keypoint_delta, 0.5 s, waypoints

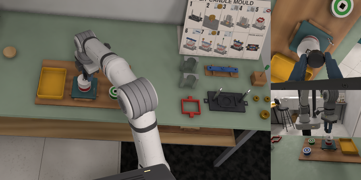R -82 1137 741, 0 100 1, 58 1 -82, 34. Camera 2084, 9 85 51, 99 -11 0

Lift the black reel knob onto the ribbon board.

R565526450526500476474500524
